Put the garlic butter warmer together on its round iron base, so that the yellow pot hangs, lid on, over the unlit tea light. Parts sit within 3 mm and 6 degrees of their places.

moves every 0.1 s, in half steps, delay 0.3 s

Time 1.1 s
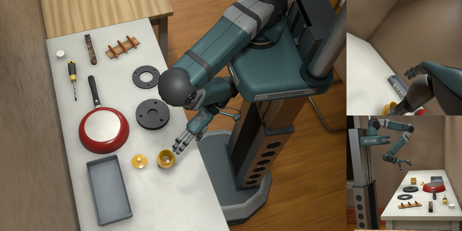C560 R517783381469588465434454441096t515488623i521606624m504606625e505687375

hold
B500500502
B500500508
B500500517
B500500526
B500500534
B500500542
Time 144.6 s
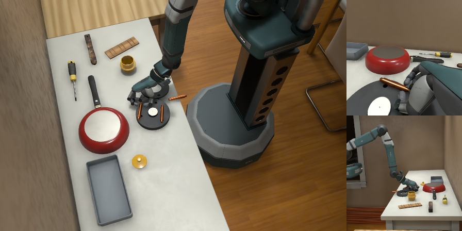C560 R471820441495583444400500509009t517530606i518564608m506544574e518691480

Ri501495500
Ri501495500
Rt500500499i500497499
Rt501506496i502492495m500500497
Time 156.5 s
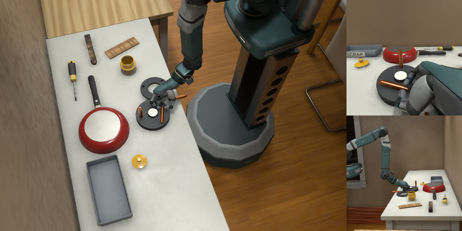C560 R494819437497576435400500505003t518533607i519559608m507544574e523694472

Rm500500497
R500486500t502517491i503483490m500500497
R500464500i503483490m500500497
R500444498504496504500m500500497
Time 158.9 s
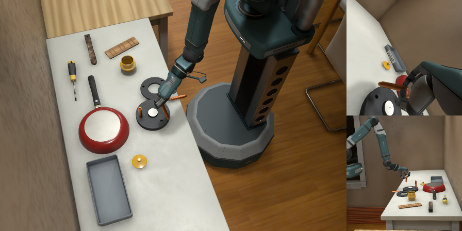C560 R492797430466593486444468423002t517535606i518558608m507545563e538671477

R501488490522474524500
R501490490522474524500
R503490490522474526500
R503490490520476526500
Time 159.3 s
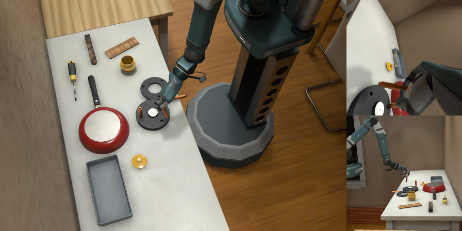C560 R492794428452587493466474410002t517535606i518558608m507545563e541670476

R503490490522476526500
R501504492520476524500
R501524492518478522500
R501542494513484515500
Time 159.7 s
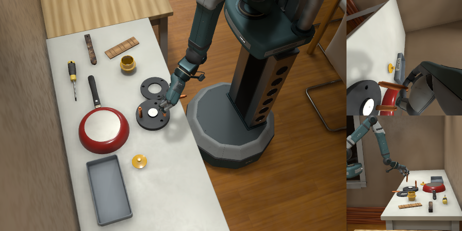C560 R492792426437578496487484402002t517535606i518558608m507545563e542669476

R502550496507492509500
R502540500
R500520500
hold
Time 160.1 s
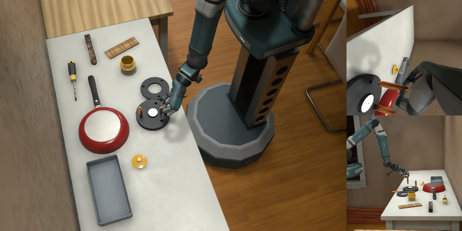C560 R491797424427568496502495400002t517535606i518558608m507545563e541673472

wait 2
R500500502498500500500
R500502502496502502500
R500502502496502502500
R500502502
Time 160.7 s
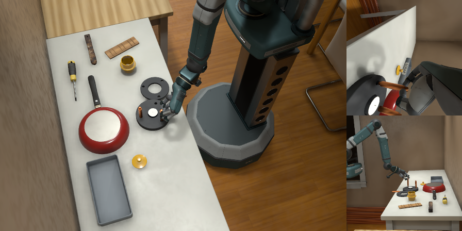C560 R491801424427568495502496400002t517535606i518558608m507545563e538678469

R500502502498500500500
R500502500
R500506500
R500508500500500500500
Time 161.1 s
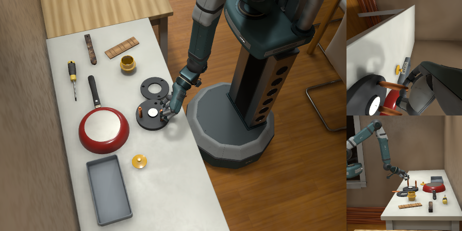C560 R491802424426567494502493400002t517535606i518558608m507545563e538679469

R500510502
R500508500
R500508500
R500508500
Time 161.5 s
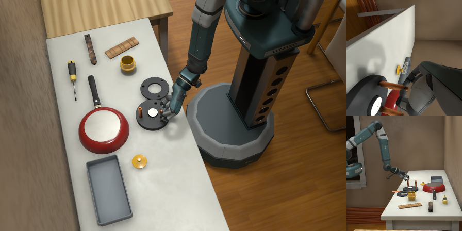C560 R491803424426567494501493400002t517535606i518558608m507545563e537680468

hold
hold
Rt503513493i503487492
Rt501505498i501495498
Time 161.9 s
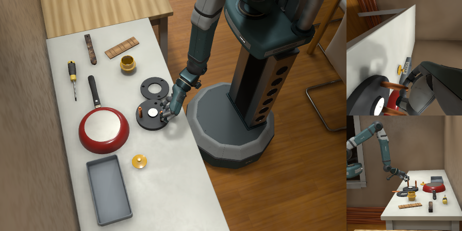C560 R491805424426567494501493400002t517535606i518558608m507545563e536682467

Rt500499500i500501500
Rt500496501i500503500
R500502500t500494502i500505500
Rt500492499i499510499m500499505
Rt500494501i499508500m500498507
Rt500497499i499505500m500498508
